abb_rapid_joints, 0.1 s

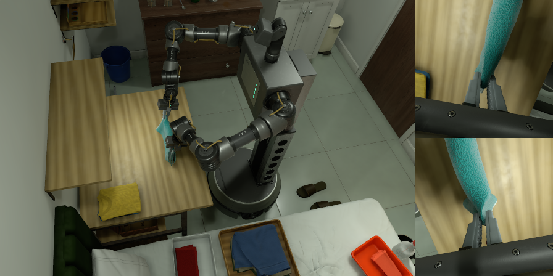R joints 93 20 -122 100 -51 -14 -103, 543 -142 915, 22 9 -97, 98 1 22, 9. L joints 79 20 -98 96 -65 -21 71, 543 88 916, 22 -17 -96, -97 -1 -22, 12. Torso joints 828. Base. Camera 662 1045 2429, -17 -54 -82, -97 24 5
T_ROB_R: MoveAbsJ [92.9,19.7,-122.0,100.2,-51.1,-13.7,-103.3], vmax, fine, tool0;
T_ROB_R: g_MoveTo 8.7;
T_ROB_L: MoveAbsJ [79.1,20.0,-98.4,96.0,-65.3,-21.1,71.0], vmax, fine, tool0;
T_ROB_L: g_MoveTo 12.0;
Set_torso [827.9];
Set_base [0.0,0.0,0.0];

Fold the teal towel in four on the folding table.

T_ROB_R: MoveAbsJ [92.1,20.6,-123.1,107.3,-49.9,-26.4,-100.4], vmax, fine, tool0;
T_ROB_R: g_MoveTo 5.6;
T_ROB_L: MoveAbsJ [77.8,21.4,-99.8,103.4,-63.8,-31.9,74.3], vmax, fine, tool0;
T_ROB_L: g_MoveTo 7.5;
